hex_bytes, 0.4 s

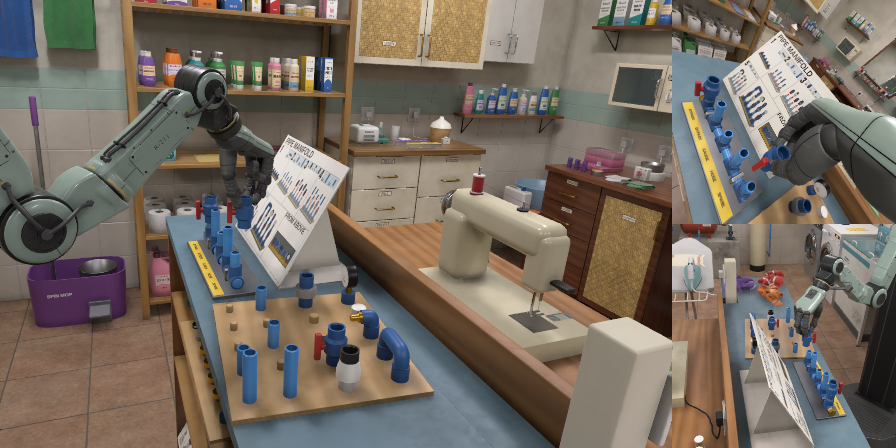R -171 300 1034, 2 100 3, 54 -4 84, 19, tips 20 35 149, 31 74 150, 7 73 150, -13 52 67. Camera 500, 2 32 95, 100 -6 0

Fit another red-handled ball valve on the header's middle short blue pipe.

C069638527ED7FB79DF62800800800800800800800800800800800800
